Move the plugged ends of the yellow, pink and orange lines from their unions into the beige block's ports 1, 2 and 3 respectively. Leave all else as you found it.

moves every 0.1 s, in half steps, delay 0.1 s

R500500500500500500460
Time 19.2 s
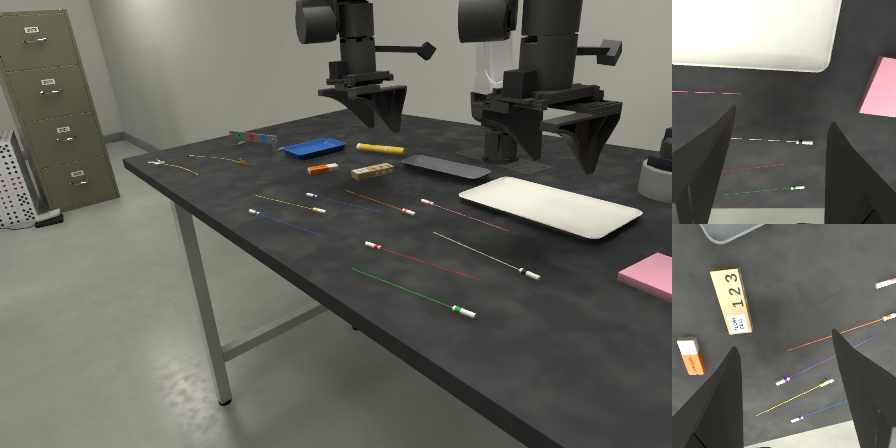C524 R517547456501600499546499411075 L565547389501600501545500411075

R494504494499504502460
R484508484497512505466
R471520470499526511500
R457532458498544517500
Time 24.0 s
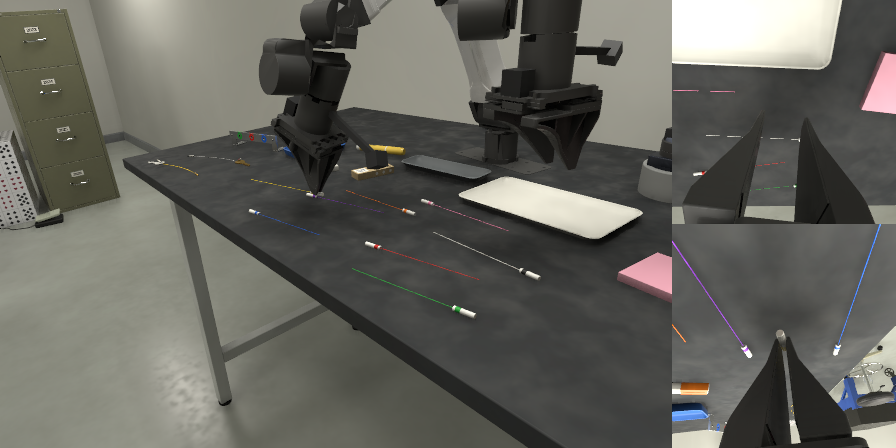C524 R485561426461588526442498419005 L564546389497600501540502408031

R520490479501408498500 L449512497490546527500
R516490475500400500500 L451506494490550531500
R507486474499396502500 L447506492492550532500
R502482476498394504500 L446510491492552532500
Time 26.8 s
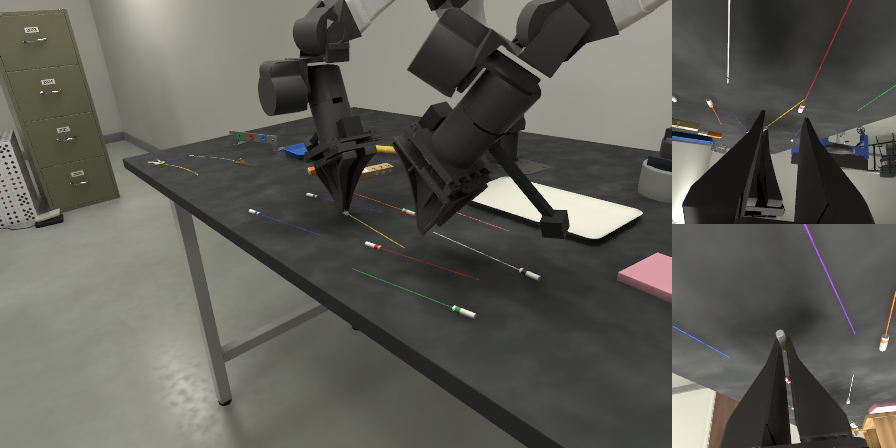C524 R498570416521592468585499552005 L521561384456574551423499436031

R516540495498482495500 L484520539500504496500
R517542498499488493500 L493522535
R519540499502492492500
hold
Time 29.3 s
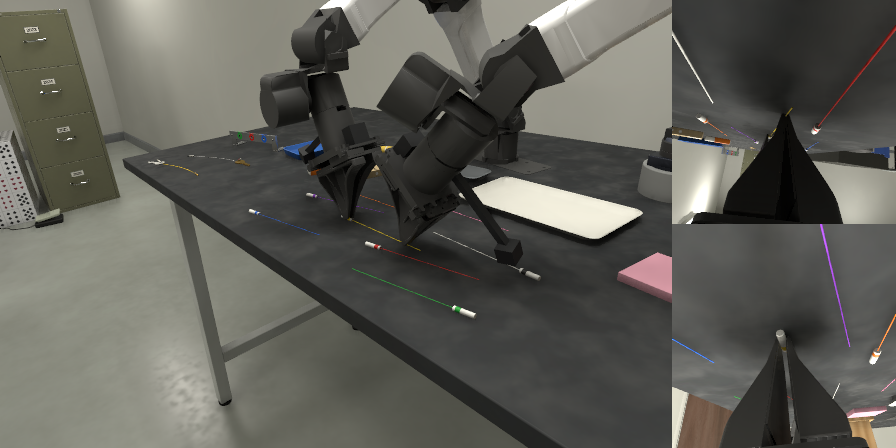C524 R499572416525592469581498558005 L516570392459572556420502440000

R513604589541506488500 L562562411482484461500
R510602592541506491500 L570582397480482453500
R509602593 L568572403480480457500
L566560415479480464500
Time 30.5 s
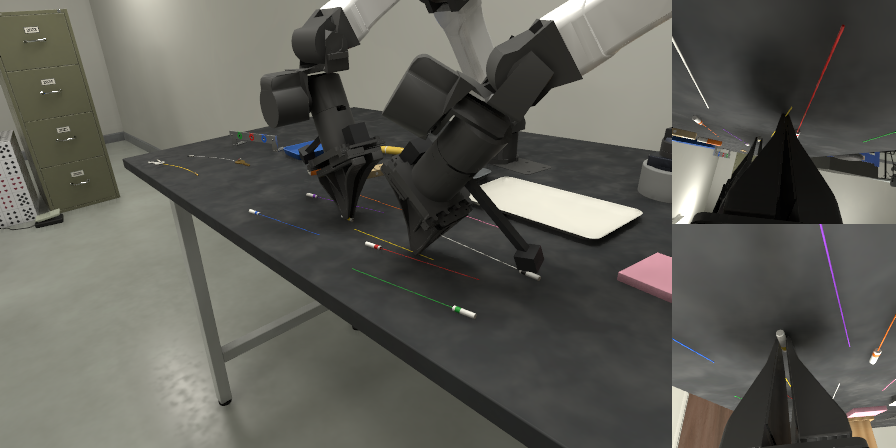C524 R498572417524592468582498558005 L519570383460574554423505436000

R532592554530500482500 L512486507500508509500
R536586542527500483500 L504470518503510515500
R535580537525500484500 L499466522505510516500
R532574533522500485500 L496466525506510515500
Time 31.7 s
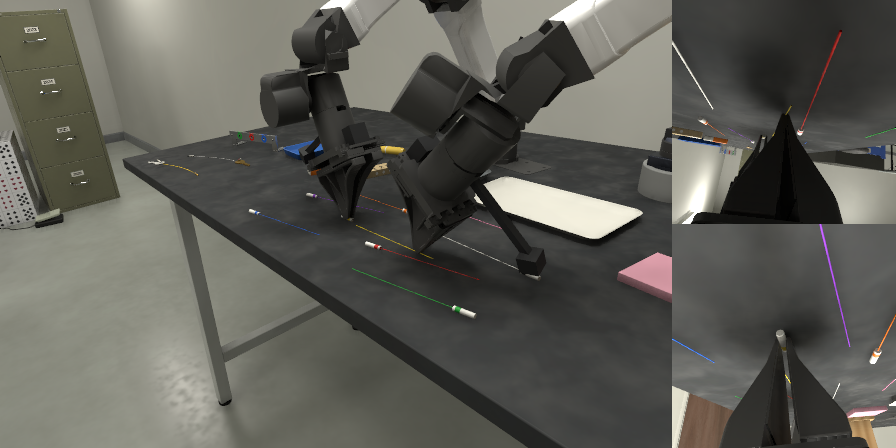C524 R499572416525592468581498558005 L519569385459572556421502439000

R498448487494502503500 L492440498502500508500
R498434487493502505500 L493430496
R494424490493506505500 L495418502502502508500
R492416493493514505500 L496408512504506509500
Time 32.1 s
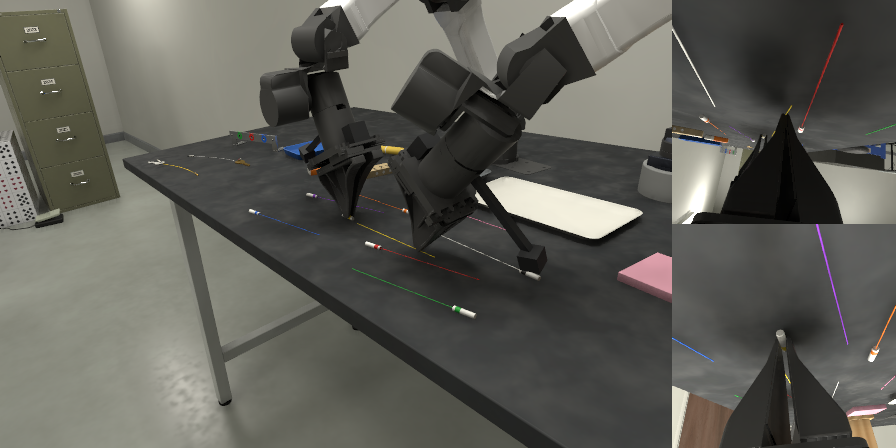C524 R499570416525591468582499558005 L519568384459572556421502439000

R490426501497528505500 L505416516503508506500
R492446511500546504500 L521436516503510504500
R489466517503568504500 L534454516503512499500
R486478517503590504500 L542466518501514498500
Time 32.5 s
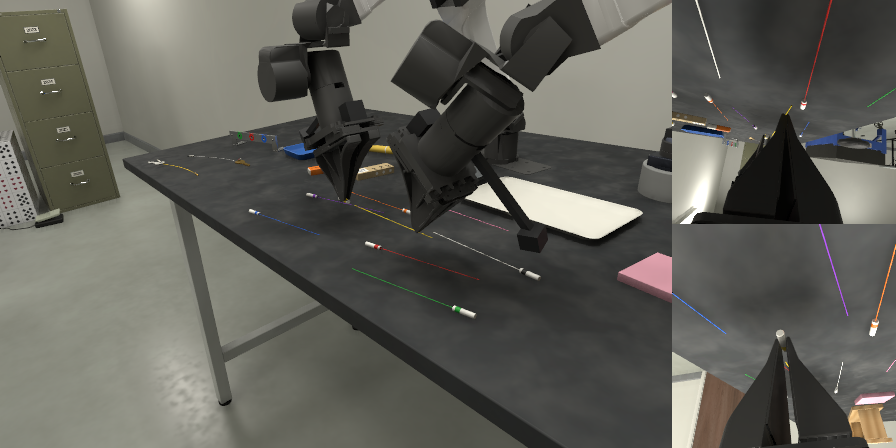C524 R498563416519591464587501549005 L520561385458571557420501440000

R482488520500608504500 L545472522501514498500
R476492519499622506500 L546476525503516499500
R469490511495630509500 L547480526503516499500
R467486503494634511500 L545480527503516499500
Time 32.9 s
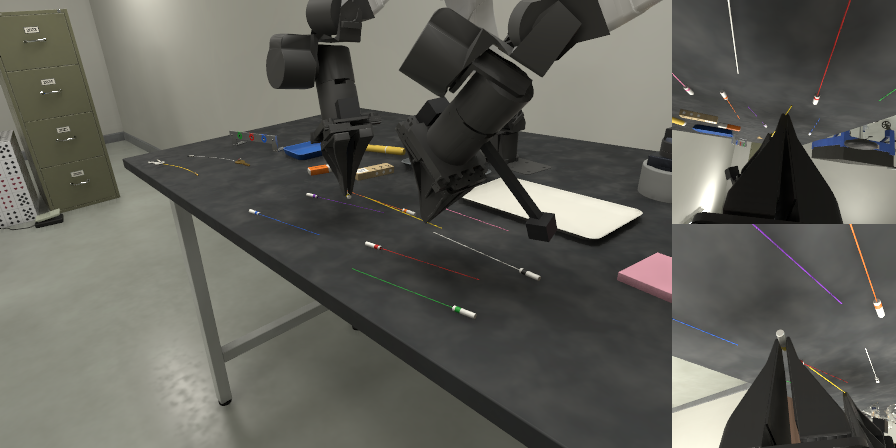C524 R498563419505592462599499510005 L523559387461571558418502443000

R465482497492636511500 L543478526502516501500
R463482496492636511500 L543478526502516501500
R464482499492638511500 L538476527502516505500
R467484503492638511500 L528472529504516509500
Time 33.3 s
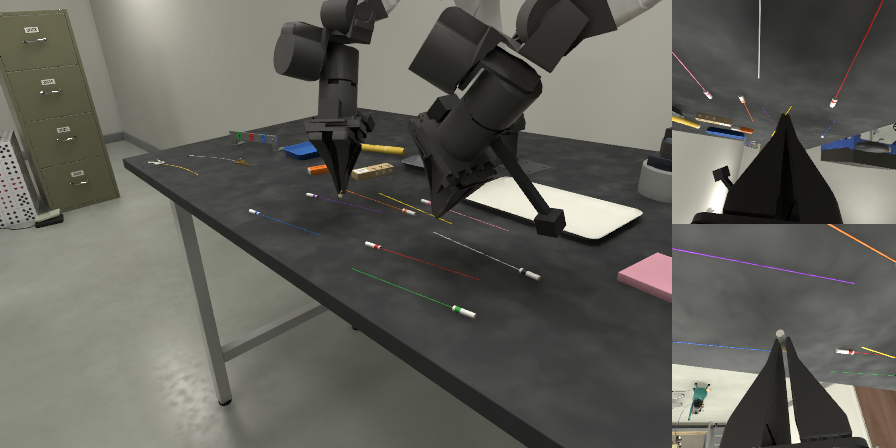C524 R495562420483592465591501459005 L527559389464572560415502447000

R470492504494636511500 L526474528505516512500
R473504508499636506500 L523476528505516512500
R474510511500636504500 L526478528505516512500
R475512513500638504500 L528478529503516511500
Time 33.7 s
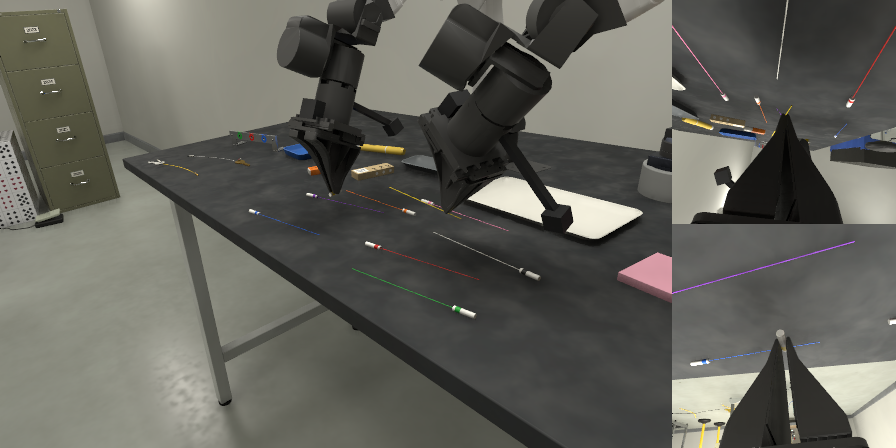C524 R493562421466592479558503419005 L531559391466571562413502451000

R475516513501638507500 L528480529504516509500
R475520513501638507500 L529480527504516509500
R480520516501636507500 L530482525504516509500
R483522518502636508500 L531484526504516509500
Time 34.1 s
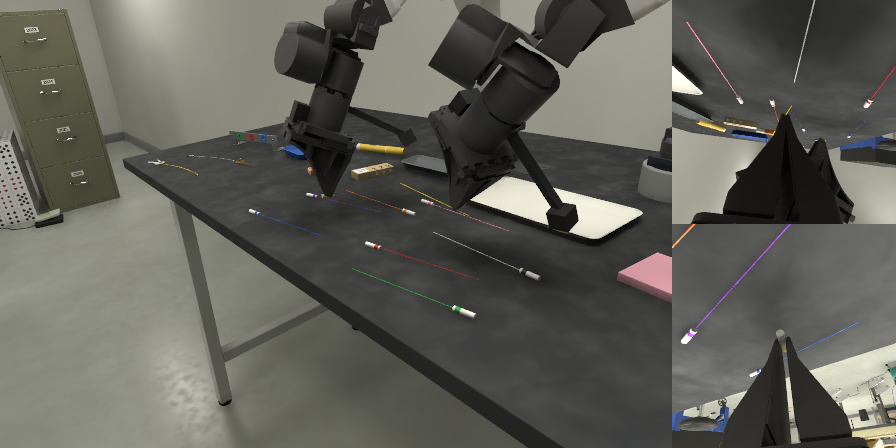C524 R489564422458591499509503400005 L534559394469571563411501455000

R483526523502632508500 L531486526504516509500
R482530529502628508500 L530484528504516509500
R484534530503614506500 L524484527504514509500
R489536528504596505500 L520482522504512509500
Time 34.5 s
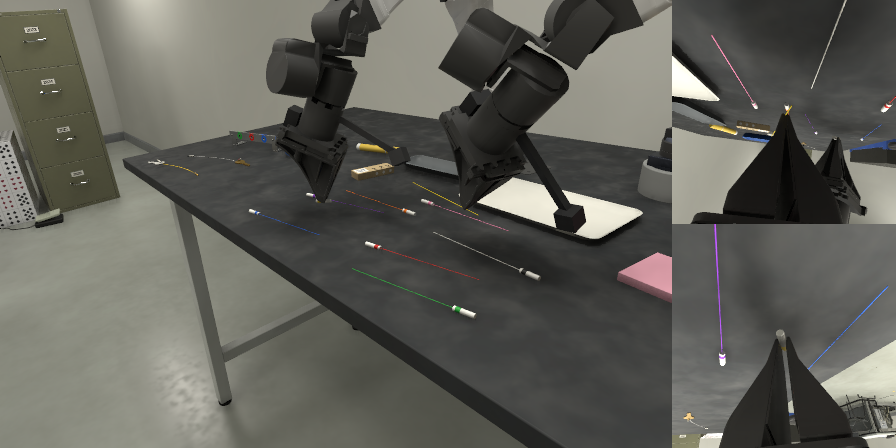C524 R487567424461590519459502409005 L538560396471571565409501459000

R496542528505572503500
R506550523506550501500 L509480514505508507500
R509548521505532498500
R508540518
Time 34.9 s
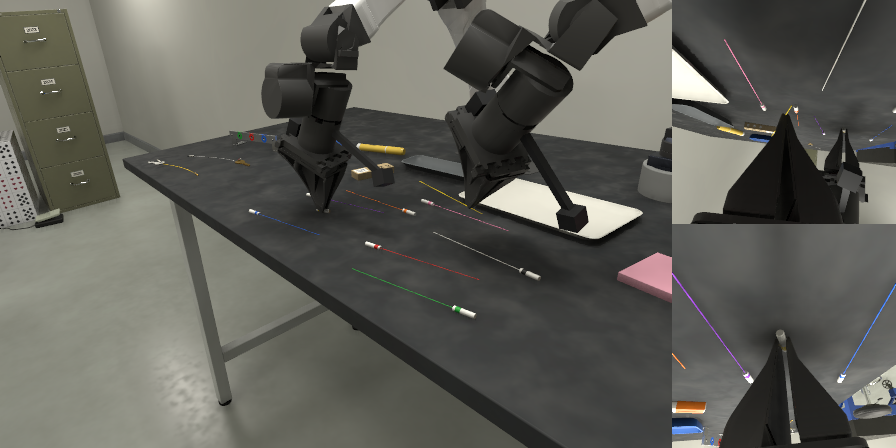C524 R487571426466589529436501423005 L539560397472570565408500461000

hold
L503480511503506506500
hold
R508534515506506497519
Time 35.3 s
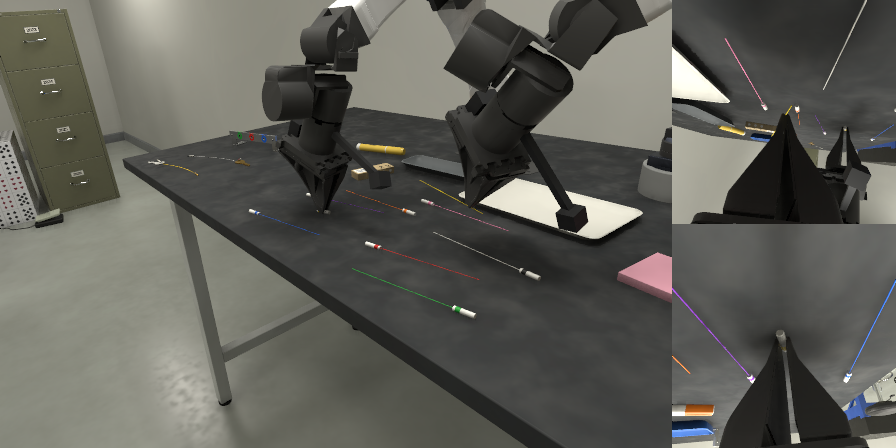C524 R487571426467589530434501425005 L539560397472570566408500461000

R504522509504504497500 L501484507502504505500
R498500499502502501500 L497490501503502504500
R500480500501500503500 L496494500502500501500
R496462498498500504500
R496448500 L494496503
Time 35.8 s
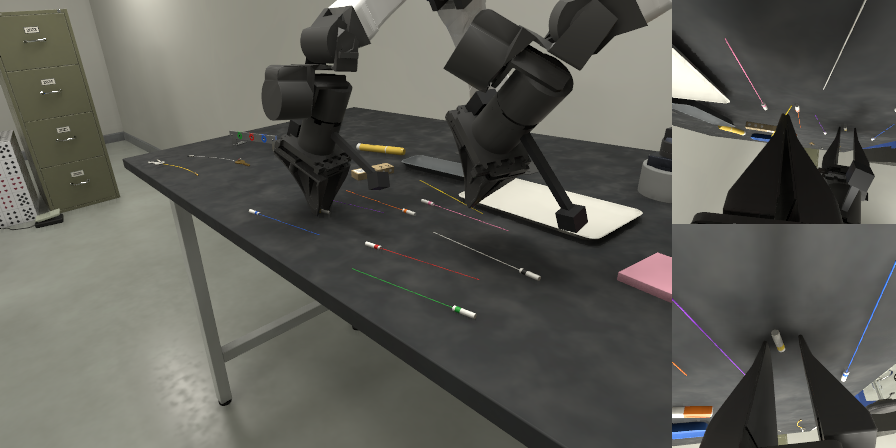C524 R486571425466589529434499425024 L539560396472570565408500461000

R495436502 L491500513500498500500
R502432505498498504500 L489502524499498497500
R512436516500490500500 L489502533
R521444528501474498500 L484502546498498495500
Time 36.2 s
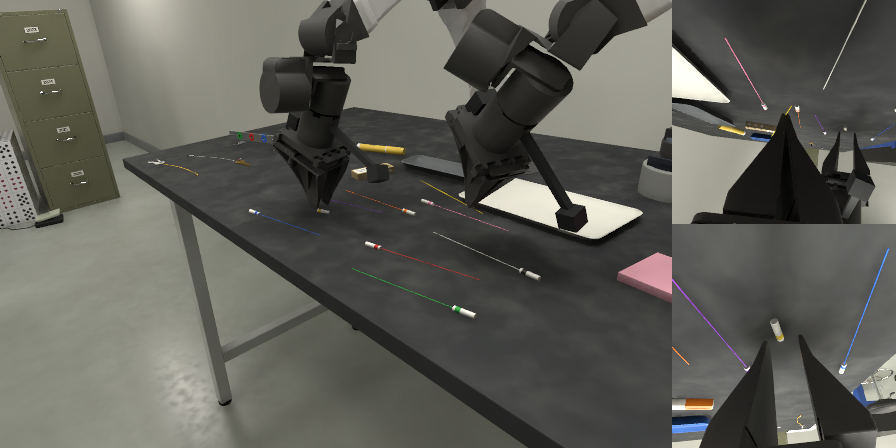C524 R486567425466589529434499425024 L539559398472570566408500461000

R521450536501454503500 L484506559
R525462550503432504500 L484508567
R529474564504408505500 L483508570495496493500
R526480569504390509500 L483510570
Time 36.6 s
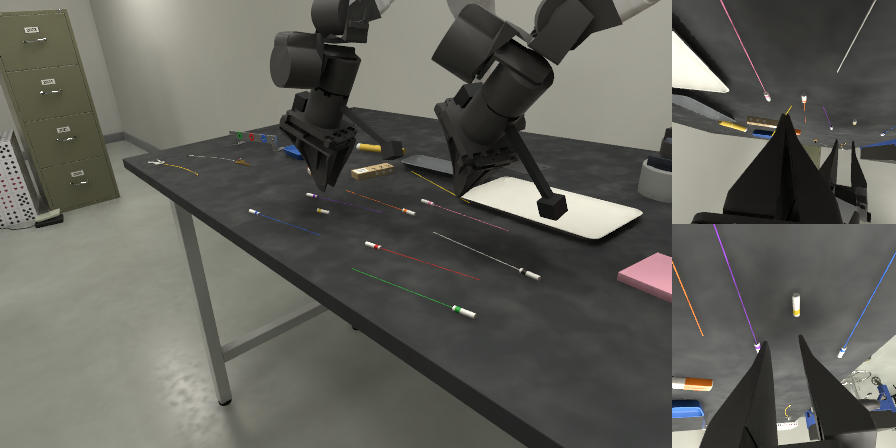C524 R492562433461589523453502412024 L536558407473570566408500462000

R526482569502376513500 L482510572
R525482568501366514500 L481512569495494493500
R523484567500360516500 L482516567
R529488568500356513500 L482520567
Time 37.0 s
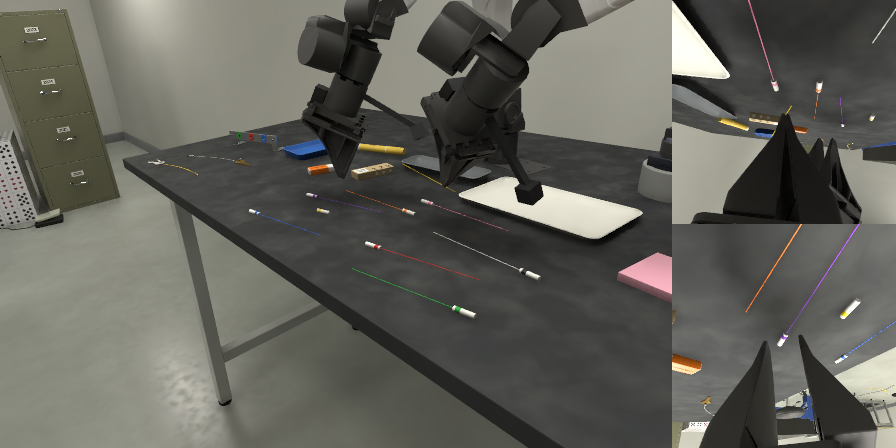C524 R497561443454589506492502400024 L534558416473570566408500462000

R540494569498354508500 L483524568494494490500
R547500569497350505500 L484528571
R551504566494348506500 L486532572
R546504561490346506500 L488536569
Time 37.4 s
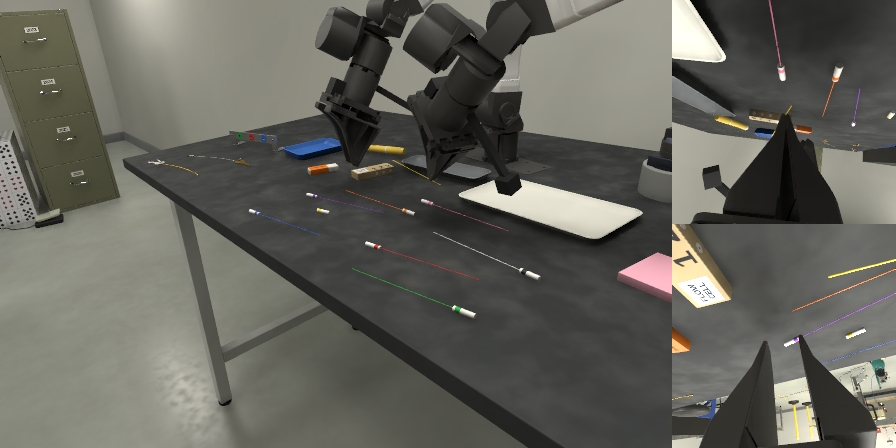C524 R502561454457588481543502410024 L530558425473570566408501461000

R544506558488346505500 L491542563
R546508554487348502500 L488544555495496493500
R550512550486354501500 L483542548496496498500
R547514539484368500500 L486546534496496498500
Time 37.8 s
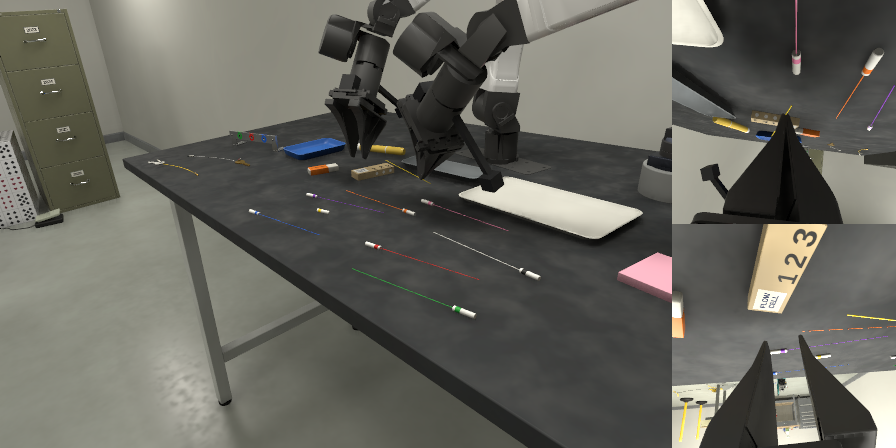C524 R506562465474588459584500446024 L529561434474571566408502461000

R540514531483388502500 L498554517494496494500
R538518518483414502500 L503552506495496493500
R535522507486438501500 L503544504
R526522498
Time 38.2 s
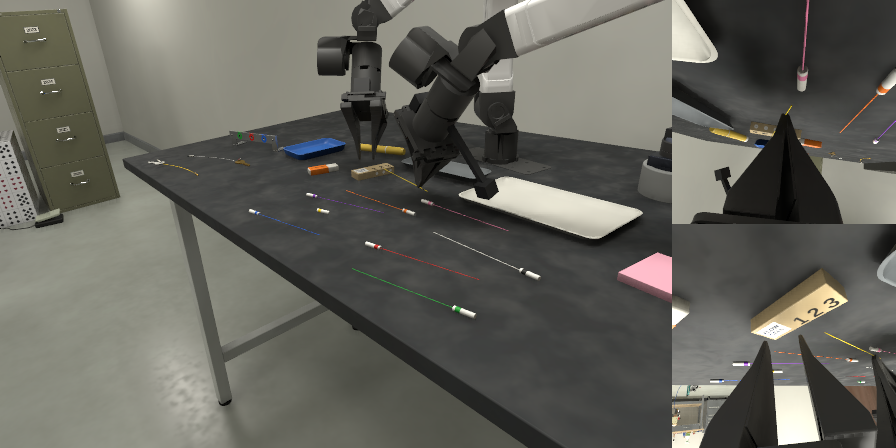C524 R511565470494585448599498484024 L529566435475572564408503461000

hold
R508510493495486502500
hold
R511510497496496495482
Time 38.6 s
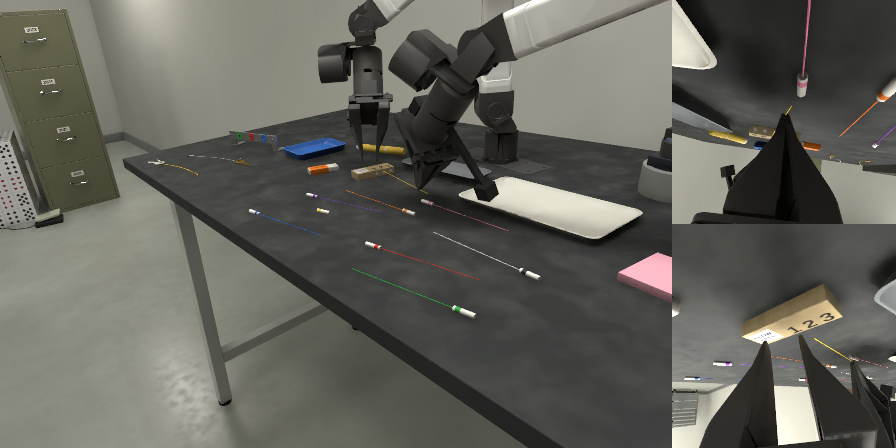C524 R511566470496585447600500493024 L529566435475572564408503461000

R509506496496496495500 L496518507498498499500
R505500496493494492500 L488510514501498503500
R506506497 L482508520502498505500
R509514496493494492500 L479510523
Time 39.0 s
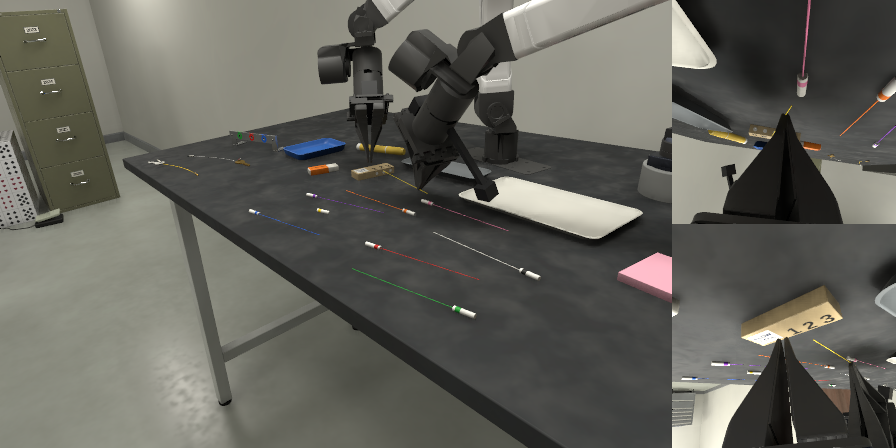C524 R512567470499584446600498495003 L528566435475572564408503461000

R506518497494496494500 L478512524
R504518497 L479516523
R504520500497498496500 L482520520501496503500
R507522504498500495500
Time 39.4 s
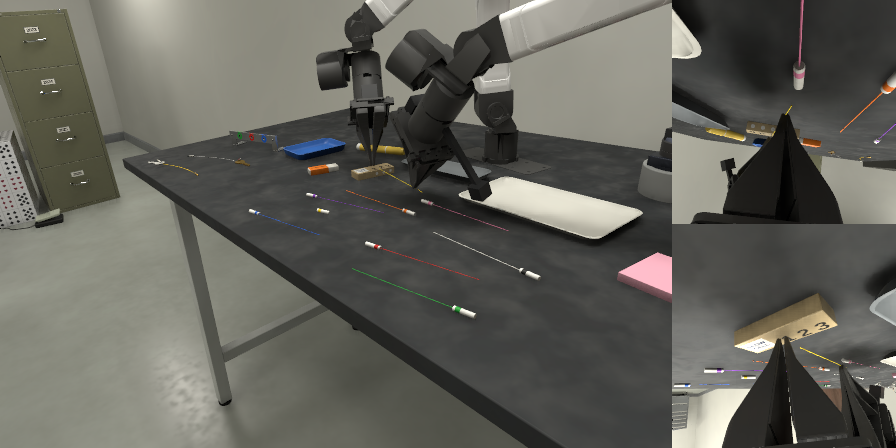C524 R513568469501584445600496497003 L526566438473571565408502461000

R511524506501500494500 L490520515499496502500
R513528509
R513530509504500493500
hold
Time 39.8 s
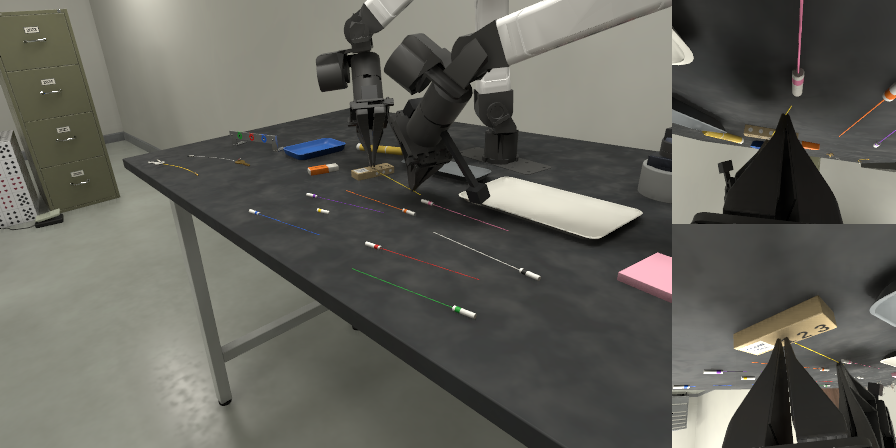C524 R513568470502584445600496496003 L526567438473572564408502460000

hold
R515528510504498493500
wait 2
L493510508
L501502503499496497500
L506496497499496493500
L510496494500494491500
L511496492499494488500
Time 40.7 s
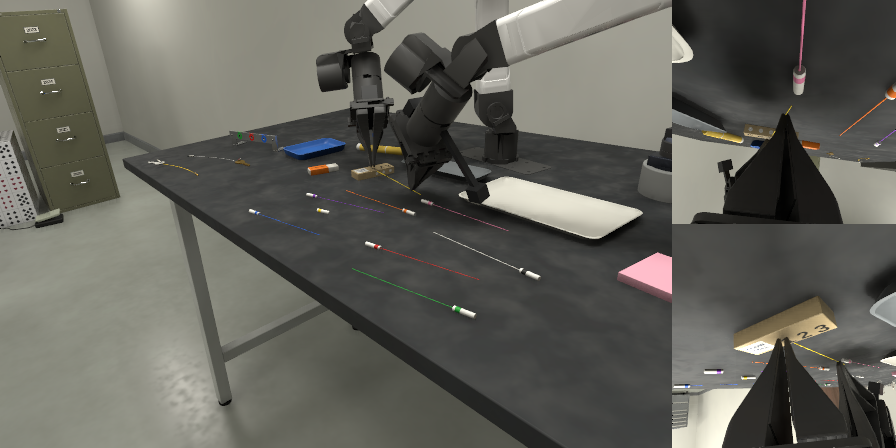C524 R513568470502583445600496496003 L526567438473571564409502460000

L510496494
L509496496
L507494499501496494500
hold
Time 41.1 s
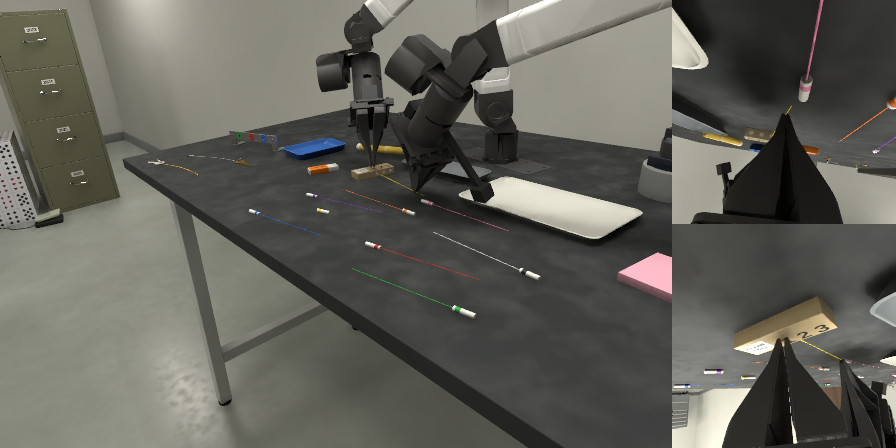C524 R513568470502583445600496496003 L527568437474573563409505458000

hold
L496494507505500503500
L491498513508504507500
L489500517511504508500
L488502518513506509500
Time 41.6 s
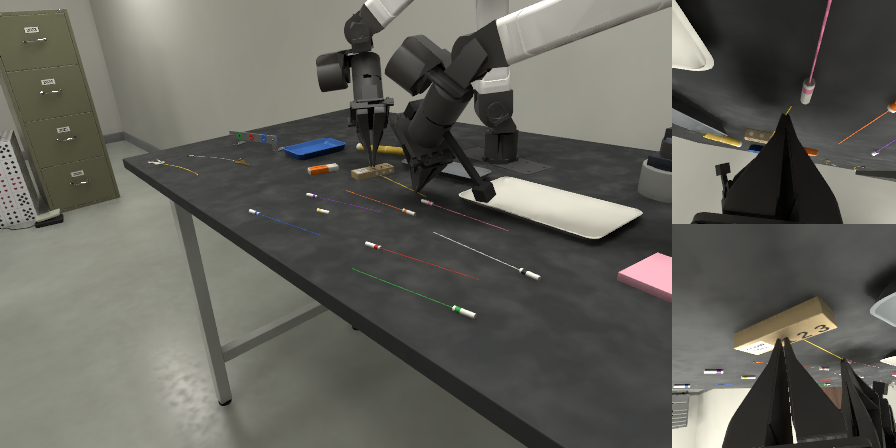C524 R513568470502583445600496496003 L527568437474573564410505457000

L490504518511506508500
hold
L493498512
hold
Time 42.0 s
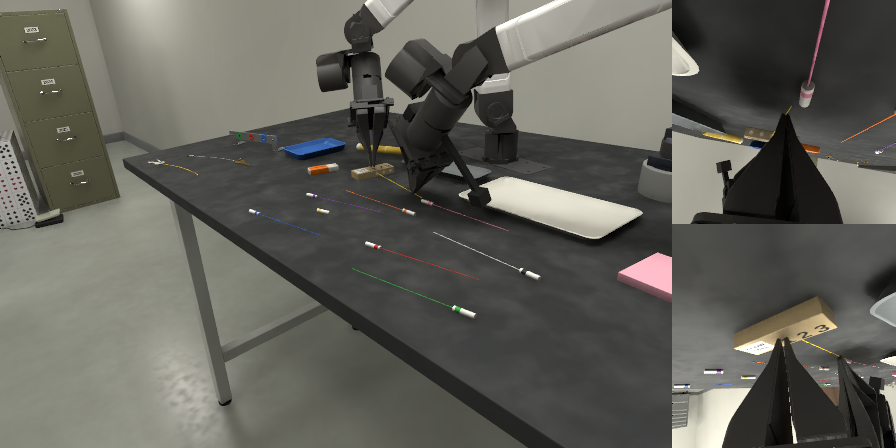C524 R513568470501583445600496496003 L526569439473570566409504459000

hold
L497500514503506504500
L498502521499508502500
L493500526498508504500
L488496530499508506500
L485492535501508507500
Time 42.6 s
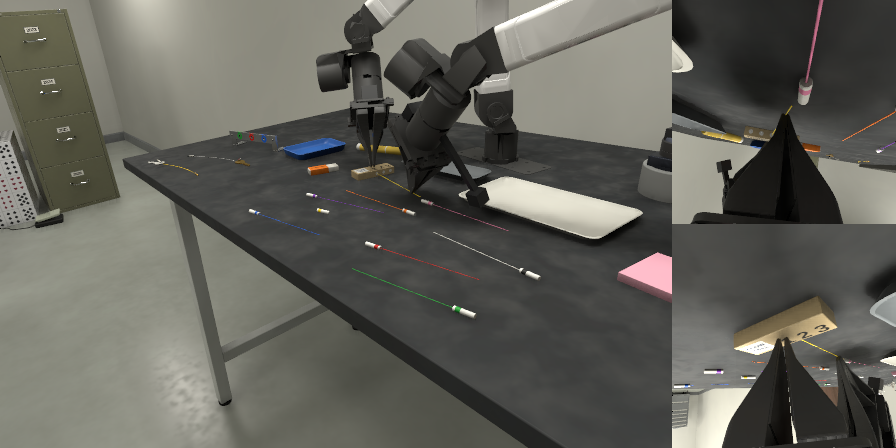C524 R513568470501583445600496496003 L526568440474571566409504460000

R513528509 L487488541502510508500
L489482549505510512500
L491476554509512514500
L492476553510510515500
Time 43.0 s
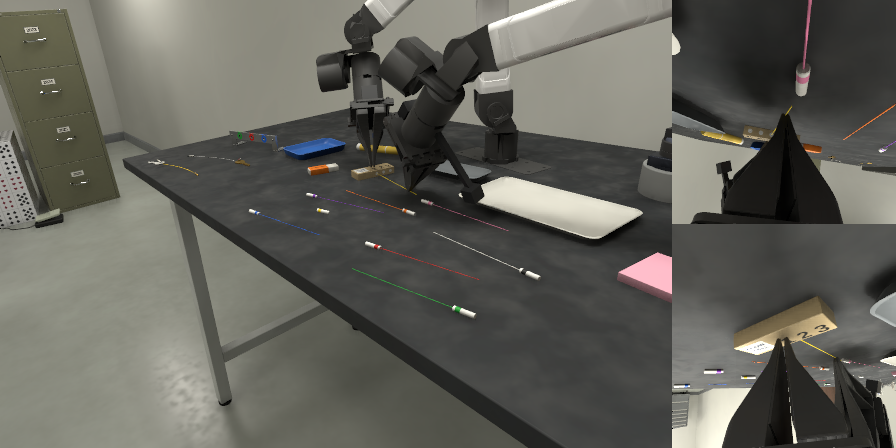C524 R513568470501583445600496496003 L525568441475571565408503461000

L494480545
L496500520503506506500
L499518497498500499500
L498520495
L496518498
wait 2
R517520507 L497502501501502503513
R518508505 L495490502503500504500
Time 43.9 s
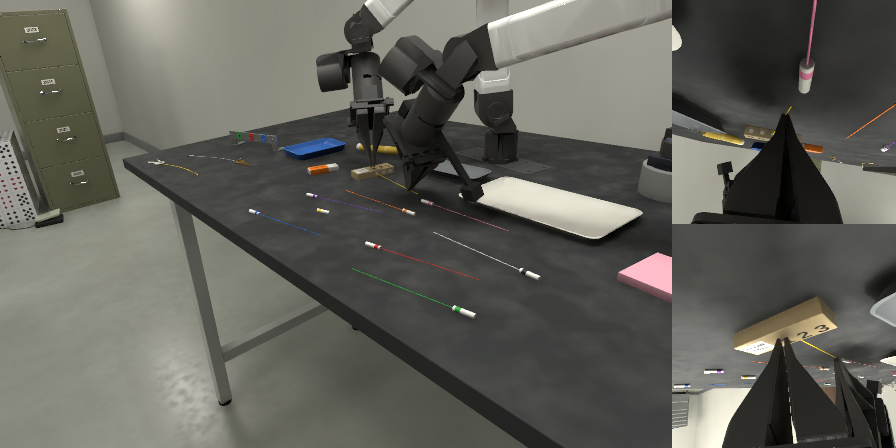C524 R513568470501583445600496496003 L525568441475572565408503460004

R509488505502500496500 L495488502
R501468503501500503500
R498462504
R495464504502500505500
hold
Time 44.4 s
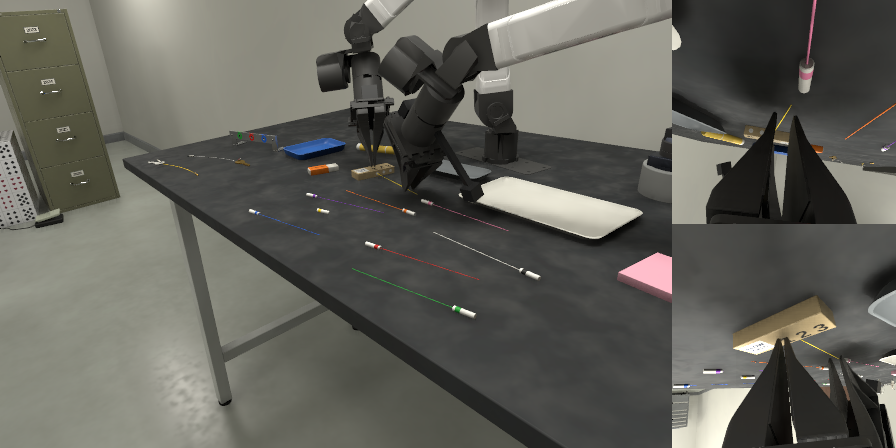C524 R514567469503583444600494496003 L525568440474572565408503460013

hold
R498480504503500504525 L502498505500502500500
R501480503 L504504509499502497500
R500474504 L506496510
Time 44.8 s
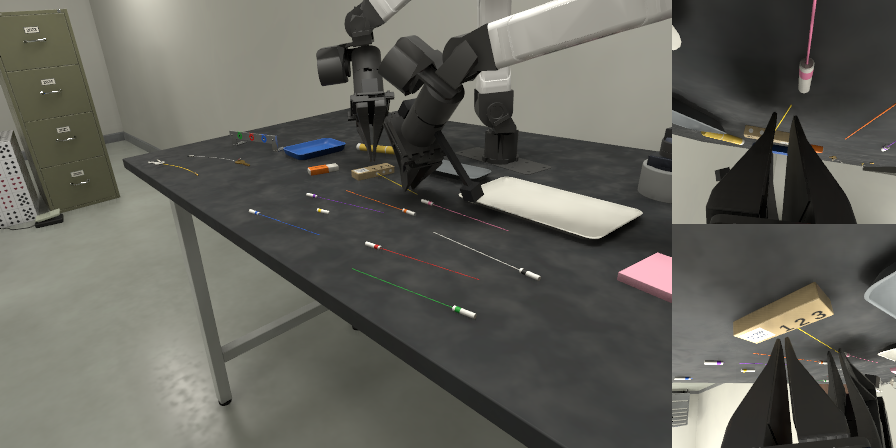C524 R513565469501583444600496496025 L525568441475572565408503460013

R499470502501498503500 L504480505
R503468490502496501500 L499450488501496503500
R511466472502488501500 L503428465503490506500
R533472443501476498500 L522424434503486506500
